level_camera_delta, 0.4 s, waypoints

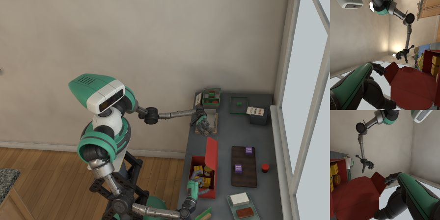R 69 1384 1057, 75 27 60, -33 -63 70, 81, tips 15 -1 124, 24 95 126, 6 95 125, -10 40 66, -21 39 60. L 131 1387 1410, 49 27 -83, 54 65 54, 82, tips 15 2 124, 24 -95 125, 7 -95 125, -10 -40 66, -21 -39 59. Base. Camera 1607, -6 64 77, 100 10 0

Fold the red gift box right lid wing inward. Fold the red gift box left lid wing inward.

R506514494453501475501t500500500i500500500m500500500r500501499l500500500 L508513504536499461501t500500500m500500500r500500499l500500500 B500500500
